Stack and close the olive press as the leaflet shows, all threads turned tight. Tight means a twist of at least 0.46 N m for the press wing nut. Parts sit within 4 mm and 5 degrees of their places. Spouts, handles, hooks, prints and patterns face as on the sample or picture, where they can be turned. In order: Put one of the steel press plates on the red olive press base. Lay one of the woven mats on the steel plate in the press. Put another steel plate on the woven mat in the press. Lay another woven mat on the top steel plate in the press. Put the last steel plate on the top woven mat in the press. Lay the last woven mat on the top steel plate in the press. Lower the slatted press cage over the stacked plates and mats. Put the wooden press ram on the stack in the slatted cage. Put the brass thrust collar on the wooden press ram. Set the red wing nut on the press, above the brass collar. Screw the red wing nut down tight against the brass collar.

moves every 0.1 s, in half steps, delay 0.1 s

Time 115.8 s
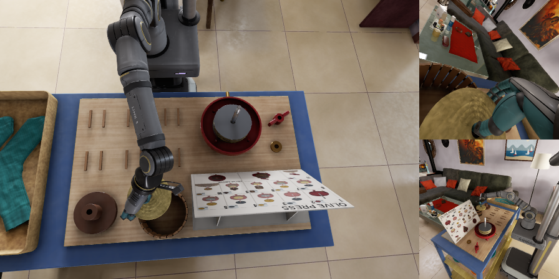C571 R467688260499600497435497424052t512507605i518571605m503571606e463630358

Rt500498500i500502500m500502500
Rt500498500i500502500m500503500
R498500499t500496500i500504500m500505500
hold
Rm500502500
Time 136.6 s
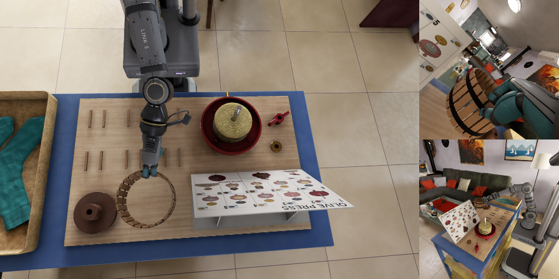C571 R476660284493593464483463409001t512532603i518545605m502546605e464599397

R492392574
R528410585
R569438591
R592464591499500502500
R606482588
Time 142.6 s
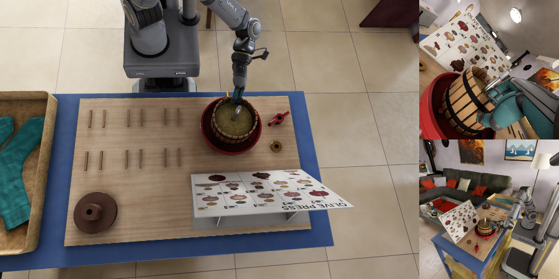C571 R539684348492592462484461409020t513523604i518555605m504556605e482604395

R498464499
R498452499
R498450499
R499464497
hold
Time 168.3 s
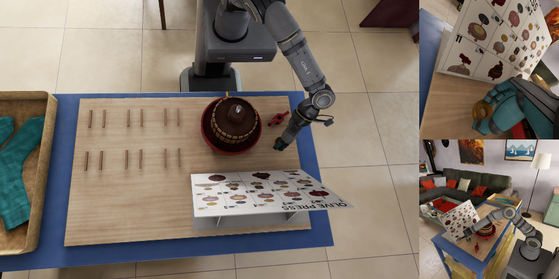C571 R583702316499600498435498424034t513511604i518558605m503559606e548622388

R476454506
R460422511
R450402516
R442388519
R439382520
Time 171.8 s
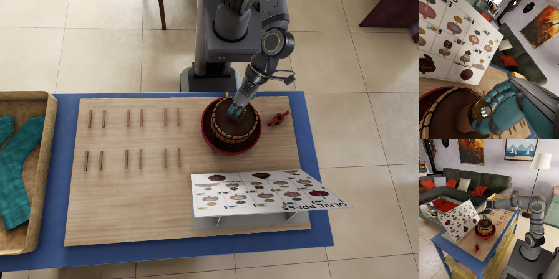C571 R537666330499600500435499424034t513511604i518558605m503558605e538598426

Rt500499500i500501500m500501500
Rt500499500i500501500
Rt500499500i500502500m500502500
Rt500498500i500503500m500503500
Rt500495500i500507500m500507500
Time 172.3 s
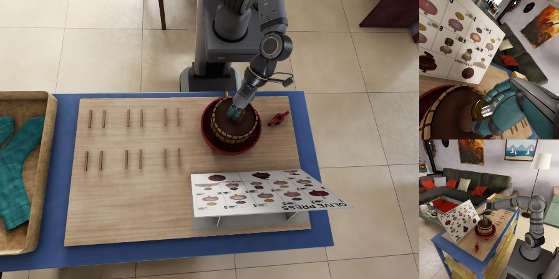C571 R537668330499600500435499424040t513509605i518560606m503561606e537598425

Rt500492500i500513500m500513500
Rt500495500
Rt500499500
R500496500t500503500
R500478500
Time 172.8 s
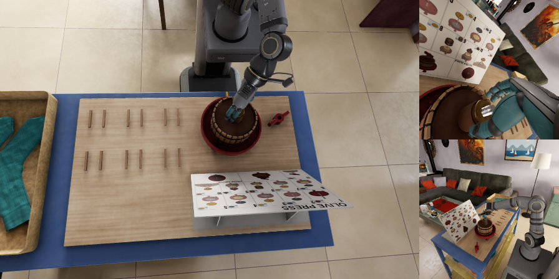C571 R537668330499600500435499424057t513504605i518573606m503573606e537598425

R498456499
R498438499
R498436499
R500454500
hold
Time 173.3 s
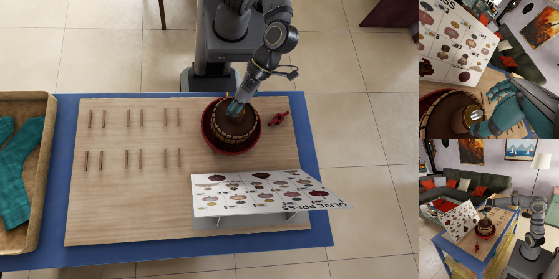C571 R537658330499600499435499424056t513505605i518573606m503574606e539598428

hold
R499500497
hold
hold
R512508492500490500500t500503500i499499500m500499499
R530518483500478500500t500513499i499492500m501495499
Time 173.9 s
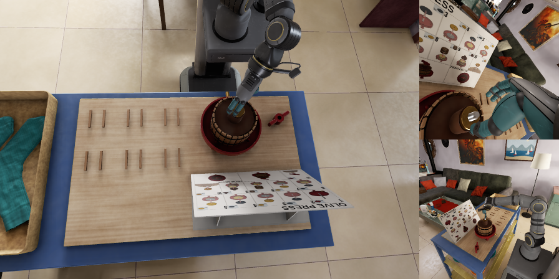C571 R537657330499600500435499424056t513505605i518573606m503574606e539598428

R553532473500462500500t500503500i500498500m500499500
R570544466500450500500t500514498i500490499m500494499
R581556472501440498500t500495500i500503500m500501500
R587562485501434498500i500503500m500501500
R587566507501432498500e489502490
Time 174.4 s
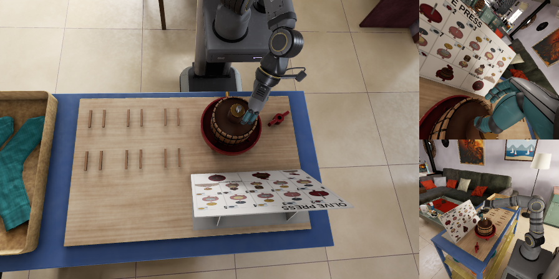C571 R550665325499600500462499408042t513514604i518568605m503570605e537599423

R587568525501432498500e492500497
R585570540501432498500e494498504
R584570550501432498500e493500502
R582570554501432498500
R582570554501432498500
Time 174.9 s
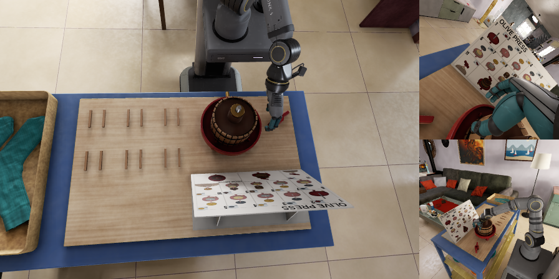C571 R568680331499600500510500400050t513508604i518571605m503571605e535599422

R579568552501436498500
R576564549501440498500
R562554540501450498500
R548542531501460498500
R527524519
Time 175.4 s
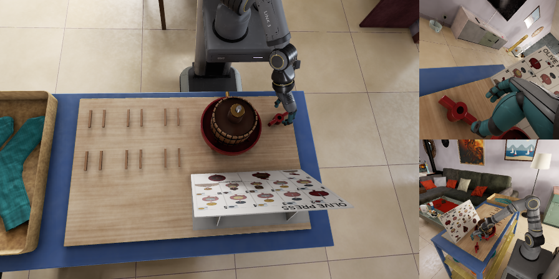C571 R583693342500600500551500414050t513508604i518571605m503571605e530602415

hold
hold
hold
R499500497
hold
hold
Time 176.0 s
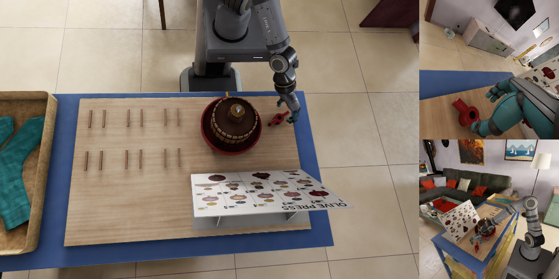C571 R586695343500600500557500418050t513508604i518571605m503571605e530602414

hold
R498516499
R498534499
R498546499
R499544497
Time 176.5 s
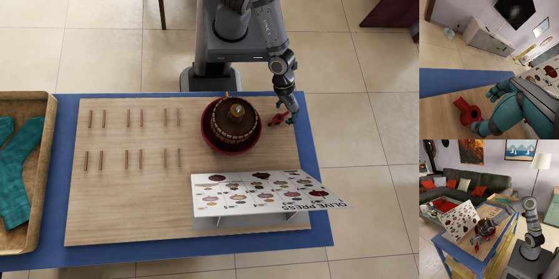C571 R586698343500600500557500418050t513508604i518571605m503571605e531603413

R499538497
R498534499
R500532500
R498530499
R500520500
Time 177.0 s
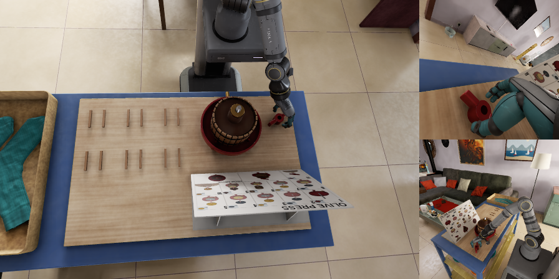C571 R586706343501600500557500418050t513508604i518571605m503571605e537604409

R498510499
hold
Rt500504500i500497500m500497500
Rt500506500i500495500m500495500
hold
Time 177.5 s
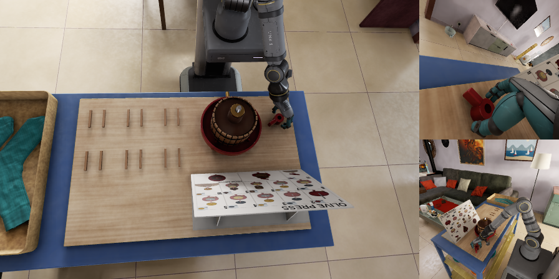C571 R586708343500600500557500418045t513511604i518568605m503569605e540604408

Rt500505500i500495500m500495500
Rt500504500i500495500m500495500
Rt500504500i500495500m500495500
Rt500504500i500494500m500495500
Ri500494500m500495500
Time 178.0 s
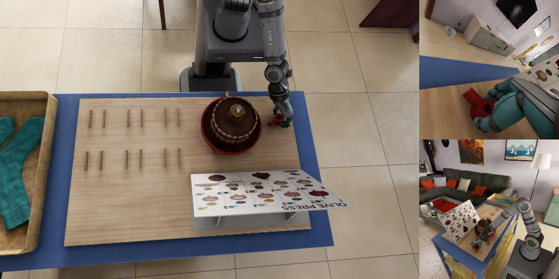C571 R586708343500600500557500418032t513516604i518561606m503561605e540604408

Rt500499500i500499500m500495500
Rt500503500i500497500m500499500
Rt500510498i500494498m500499499
Rt501514497i500492498m500499499
R498496499m500498499
R500480500i499492498m500496499
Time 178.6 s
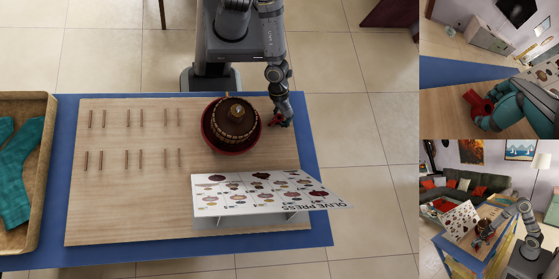C571 R586708343500600500557500418029t513518604i518559605m503560605e540604408

R500460500t501512498i499491498m500495499
R500444500500498500500t501514497i499490498
R498442499t501516496i500489497m501495498
R498454499t501517496m501495498
Ri500489497
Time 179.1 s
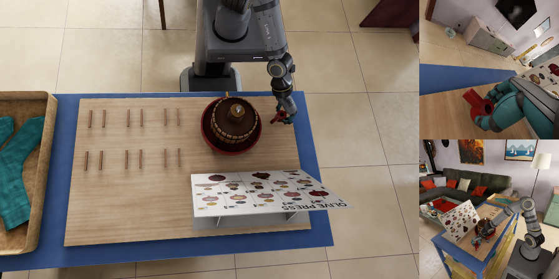C571 R586699343500600500557500418028t513518604i518558605m504559605e532603412

Ri499489497
hold
hold
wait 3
R501500498
hold
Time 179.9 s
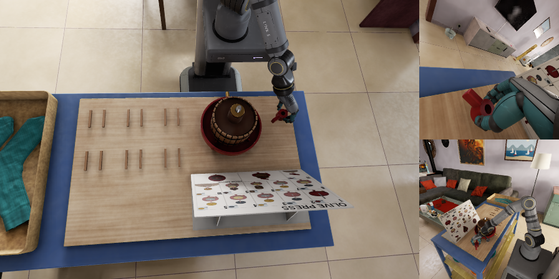C571 R586698343500600500557500418028t513518604i518558605m504559605e531603412

hold
hold
R486474497500510500500e492494516
R475444493500520500500
R459408489500534500500
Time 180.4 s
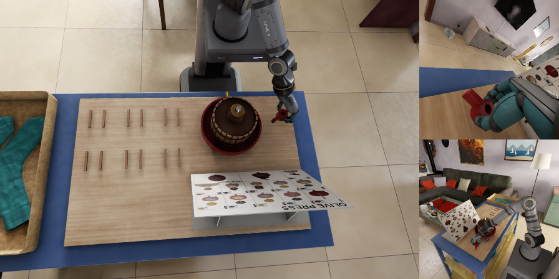C571 R585697343500600500555500417028t513518604i518558605m504559605e531603412

R450388486501542498500
R447382487501546498500t503517496e506478583
R447380489501548498500e492486567
R445376488501548498500e476496553
R442368485501552498500e470500540
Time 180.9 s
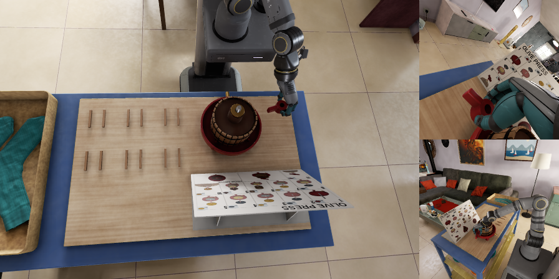C571 R574672340501600500525500403028t514518604i518558605m504559605e529598429

R434368482501554498500
R426370481498556499500
R406396476498558499500
R387430471498560499500
R376472467501558498500
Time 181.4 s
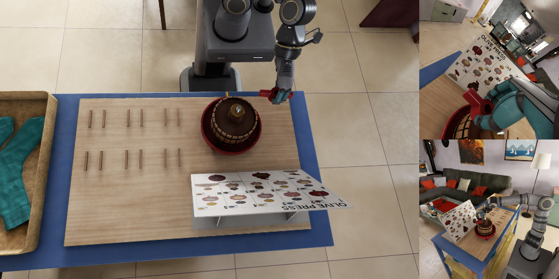C571 R560650336502600499489499401028t514518604i518558605m504559605e525599433

R372504466500554500500e529494498
R395528472500542500500e532494495
R428542482498528499500e532494495
R461540490e521496495
R482526496
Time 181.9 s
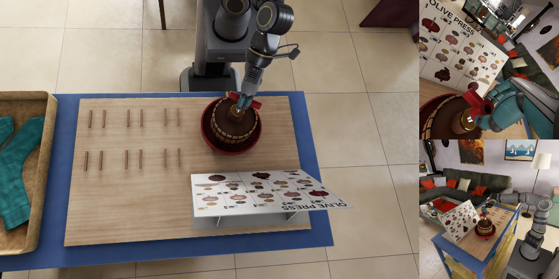C571 R539653331503600498458500409028t514518604i518558605m504559605e531597433

hold
hold
hold
R500500500501500503500
R500506500502500505500t500517496
R502512501503500510500
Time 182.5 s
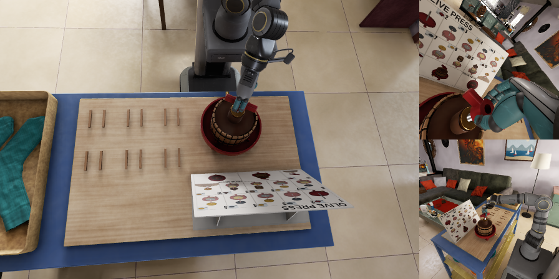C571 R538655330503600498457499410028t514518604i518558605m504559605e531597433

R503520499
R500522500
R498516499
R498508499
hold
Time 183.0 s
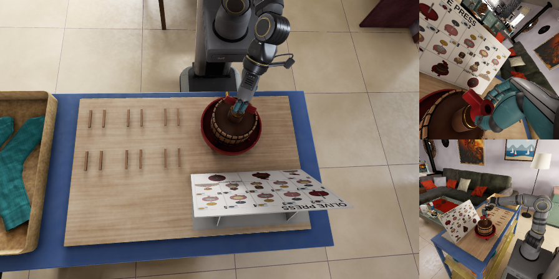C571 R538659331499600499458498409028t513518604i518558605m504559605e534597432

hold
R498502499500512500500
R498502499500522500500
R496502499500538500500
R496502499500548500500
R496502499500554500500t504517496
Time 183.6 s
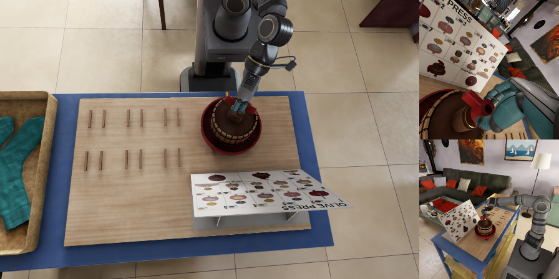C571 R538659331499600499449498414028t512518604i518558605m504559605e538597431

R496502499500556500500
R496502499500550500500
R496502499500542500500
R498498499500528500500
R498494499e512506492
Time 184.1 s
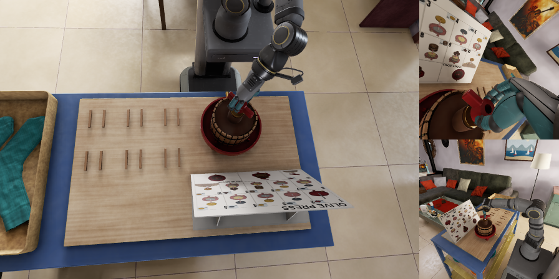C571 R538659330499600499420499440028t513518604i518558605m504559605e556600426

R498494499
hold
R498494499
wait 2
R498496499t502509499i499495499m500497500
Rt500501500i500499500m500499500
Rt500499500i500501500m500501500
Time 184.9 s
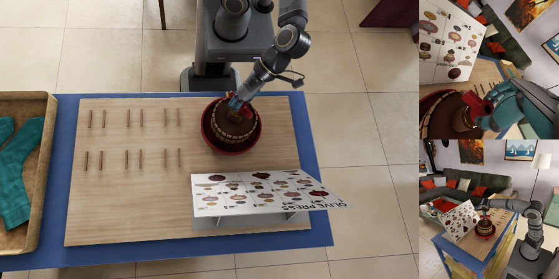C571 R538658330499600499418499443029t513517605i518558606m504560605e556600426

Rt500499500i500502500m500502500
Rt500499500i500502500m500503500
Rt500498500i500503500m500503500
Rt500492500i500508500m500507500
Rt500494500
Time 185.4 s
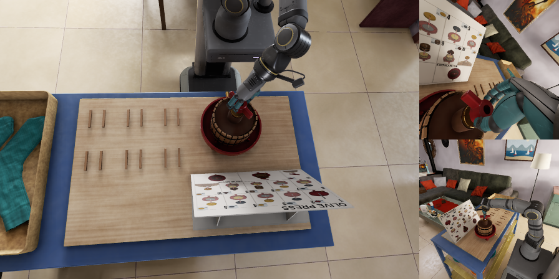C571 R538658330499600499418498443038t513513605i518563606m504564605e556600426

hold
Rt500499500
R498500499
hold
R498492499
R498480499
R498468499
R498464499
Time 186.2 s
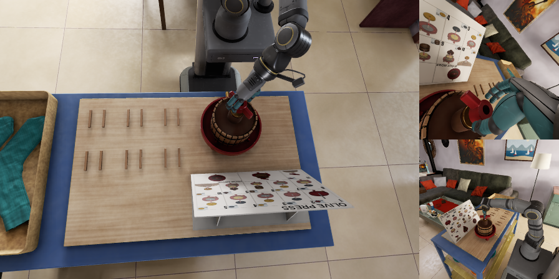C571 R538657330499600499418499443046t513509605i518568606m504568605e556600426

R498468499
hold
hold
hold
hold
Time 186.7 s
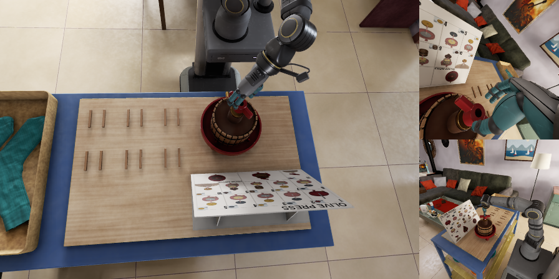C571 R538652330499600499418499443046t513509605i518568606m504568605e555600426

Rt500501500i500501500
Rt513507500i500508499m500504501
Rt536525494i501522496m500515501
Rt545544480i503541485m500536497
Rt531558466i504539482m500547487
Rt503556462i503526484m500539483
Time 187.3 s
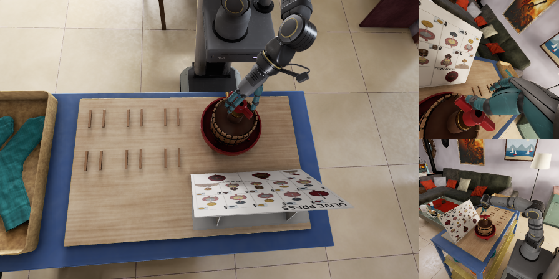C571 R538652330499600499418499443045t554539595i520599598m504594606e555600426

Rt488538474
Rt486519487i500505495m500509492
Rt493503499i497494505m500500501
Rt497490508i492470519m499471514
Rt492477511i493442522m500428505
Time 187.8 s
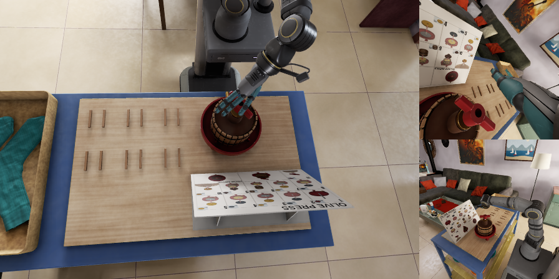C571 R538652330499600499418499443020t549585564i520613589m503623592e555600426

Rt482466508i495438513m501421475
Rt472461497i500452501m502446460
Rt479472496
Rt488484496i501491498
Ri500497499m501499494
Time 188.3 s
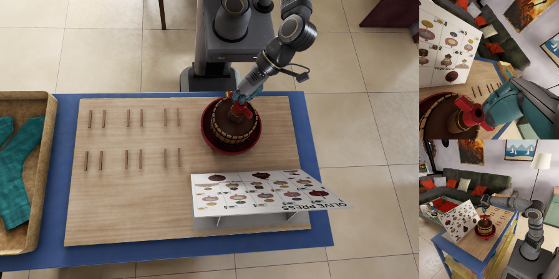C571 R538652330499600499418499443000t522541570i515543605m505537567e555600426

R496500500t497497498i500497499
R480502501
R463506503501500498500
R447512504i500499500
R444520507501500496500
